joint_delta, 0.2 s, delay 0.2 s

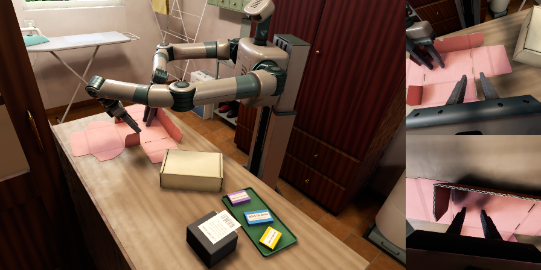R joints 83 20 -92 105 65 -81 72, 626 -6 18, 31 8 -95, -26 97 0, 44. L joints 89 17 -89 44 111 -113 46, 675 179 101, -51 -14 -85, -26 97 0, 40. Torso joints 658. Base. Camera 636 1254 767, -21 -81 -55, -98 21 6

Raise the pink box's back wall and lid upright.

R491498495493498507495500 L461487478476487541465496 B500500500
